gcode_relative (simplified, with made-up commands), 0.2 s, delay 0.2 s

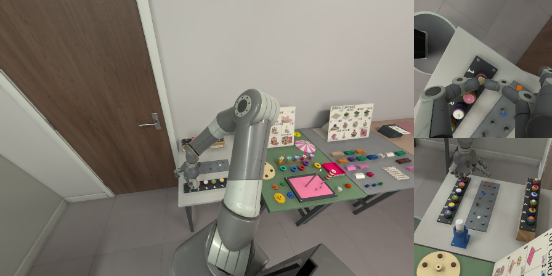R 467 -46 46, 3 18 -98, 99 10 5, 8, tips 0 -19 158, 30 115 164, 0 12 160, -30 120 161. Camera 11 111 826, 64 -41 -66, -54 -84 0

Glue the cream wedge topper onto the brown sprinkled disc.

G91 G1 X1.1 Y-2.4 Z-3.3 A0.0 B0.0 C0.0 S0.0
